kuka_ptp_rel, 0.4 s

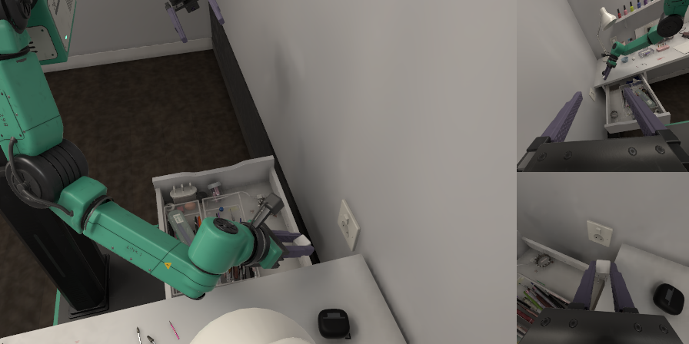R joints -5 16 35 68 -112 57 -83, 472 -377 166, 71 26 -65, 34 -94 -1, 25. L joints -13 49 5 133 110 -62 103, 373 71 408, 14 -94 -30, -95 -4 -32, 80. Torso joints 828. Camera 295 -789 820, 16 68 -72, 97 -24 -2

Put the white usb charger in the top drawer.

R: PTP_REL {A1 -5.47, A2 -17.31, A3 -3.02, A4 7.89, A5 -10.32, A6 -19.15, A7 6.76}
R: GRIP(0.0)
L: PTP_REL {A1 0.44, A2 -0.03, A3 -0.56, A4 -0.20, A5 -0.26, A6 0.10, A7 0.10}
